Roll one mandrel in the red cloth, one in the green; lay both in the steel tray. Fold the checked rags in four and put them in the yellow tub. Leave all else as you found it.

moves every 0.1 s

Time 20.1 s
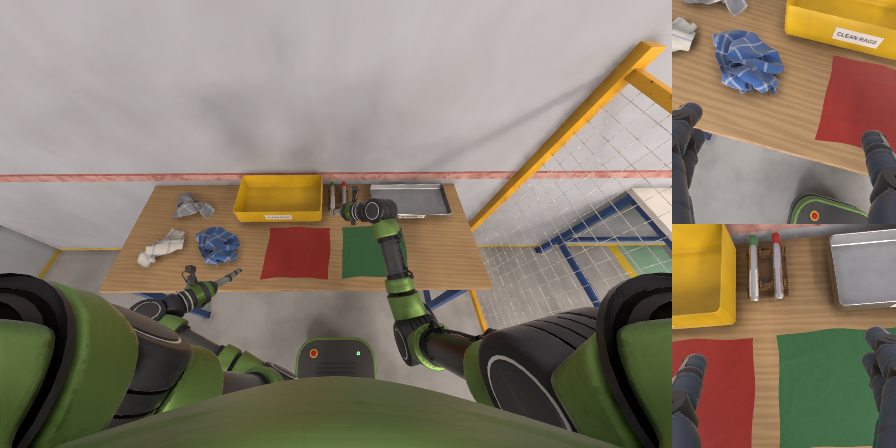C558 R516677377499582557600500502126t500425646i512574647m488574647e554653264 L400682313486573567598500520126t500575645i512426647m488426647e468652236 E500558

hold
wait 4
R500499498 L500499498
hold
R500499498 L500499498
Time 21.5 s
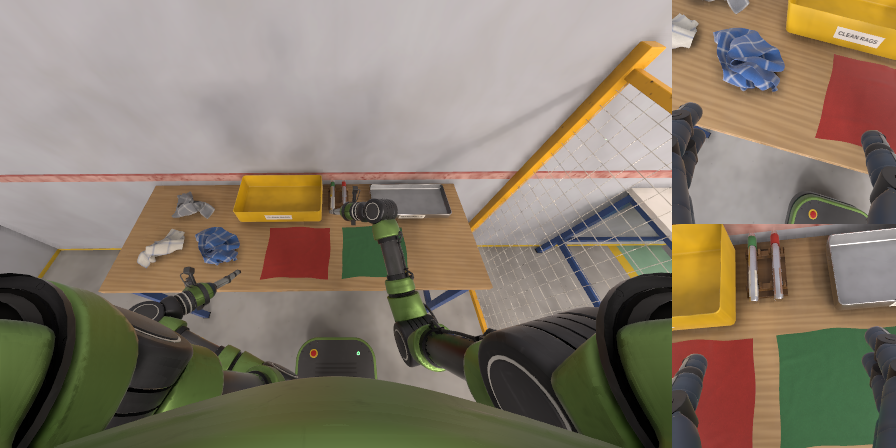C558 R517677376499582557600500501126t500425646i512574647m488574647e554653264 L400682312486573567598500521126t500575645i512426647m488426647e468652237 E500558

B526500501
B538500501
B545500501
B548500502
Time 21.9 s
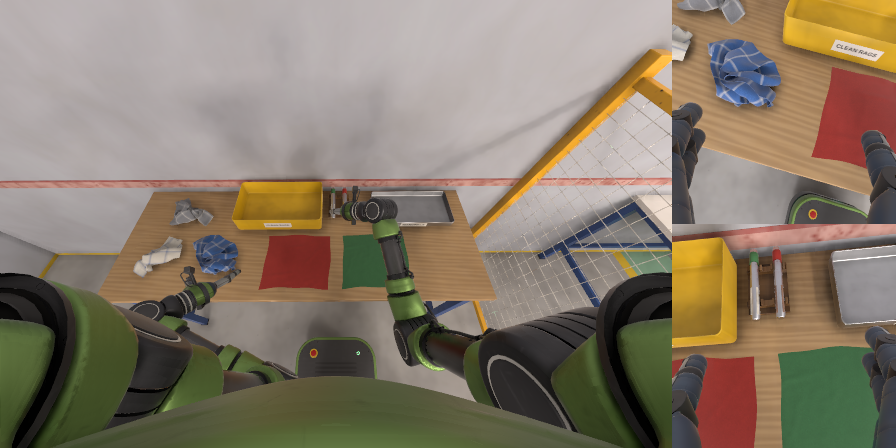C558 R517677377499582557600500501126t500425646i512574647m488574647e554653265 L400682313486573567598500521126t500575645i512426647m488426647e468652238 E500558

B545500502
B538500502
B527500501
B513500500
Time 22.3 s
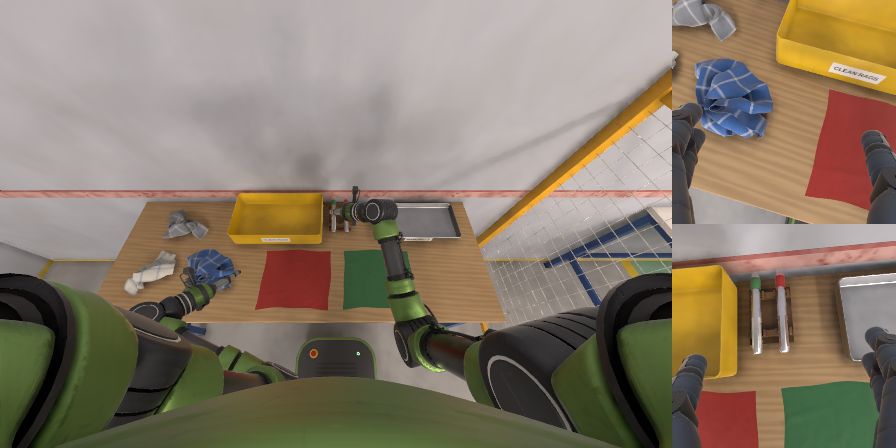C558 R517678375499582557600500501126t500425646i512574647m488574647e554653260 L400682310486574566598500521126t500575645i512426647m488426647e469652233 E500558

hold
hold
hold
hold
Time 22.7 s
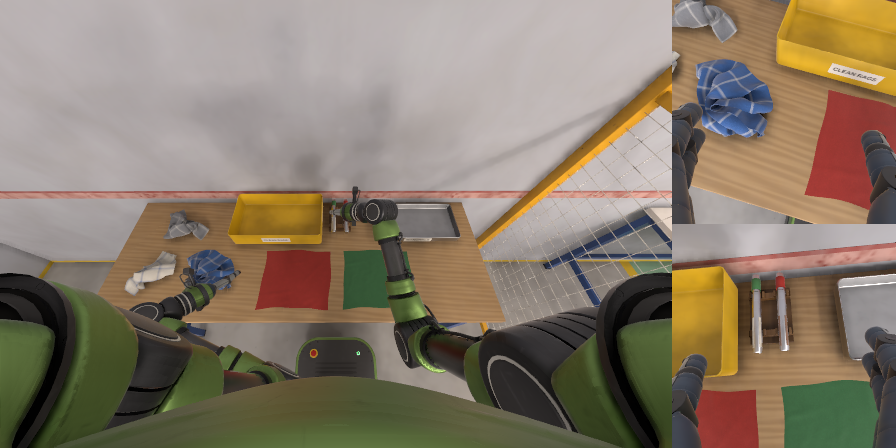C558 R517676376499582557600500501126t500425646i512574647m488574647e554653264 L400682312486573567598500521126t500575645i512426647m488426647e469652238 E500558

hold
hold
hold
hold
